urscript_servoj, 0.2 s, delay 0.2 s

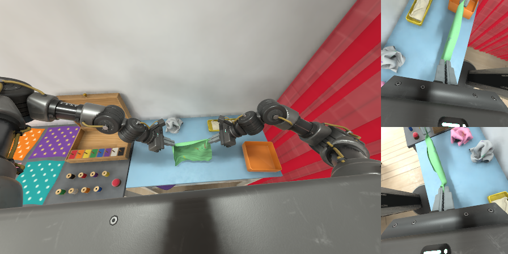R joints 41 46 -54 124 -66 -15 64, 398 -133 269, 8 63 -77, 99 -13 0, 2. L joints 85 34 -122 123 -21 -17 77, 401 63 269, 7 -63 -78, -99 -11 0, 2. Torso joints 916. Base. Head -5 57. Camera 119 -6 838, 54 -5 -84, -9 -100 0
servoj([0.7088, 0.8008, -0.9435, 2.1677, -1.1512, -0.2592, 1.1092]) # right
rq_move(251) # right
servoj([1.4881, 0.5953, -2.1261, 2.1489, -0.3651, -0.2984, 1.3409]) # left
rq_move(249) # left
set_torso([0.916])
set_base([0.000, 0.000, 0.0000])
set_head([-0.0855, 0.9953])

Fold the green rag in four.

servoj([0.7194, 0.7609, -0.9649, 2.0022, -1.1515, -0.2213, 0.9653]) # right
rq_move(255) # right
servoj([1.4657, 0.5353, -2.1460, 1.9980, -0.3503, -0.2003, 1.2967]) # left
rq_move(254) # left
set_base([0.000, 0.000, 0.0006])
set_head([-0.0830, 0.9956])
